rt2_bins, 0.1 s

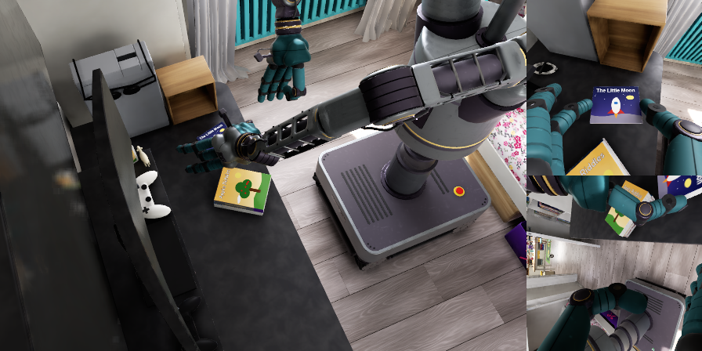R 528 -144 196, 19 70 -69, 16 -72 -68, 102, tips 0 34 167, 37 164 206, 0 164 206, -37 164 206. L 785 -176 106, 20 -65 -73, -96 -27 -3, 104, tips 0 71 232, 37 -124 232, 0 -61 234, -37 -130 230. Camera 1004 683 1602, -18 -41 -90, -92 39 2

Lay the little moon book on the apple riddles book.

0 128 128 128 128 128 128 126 128 128 128 128 128 128 128 128 128 128 128 128 127 134 129 128 128 134 143 128 128 128 128 128 128 128 128 128 128 128 128
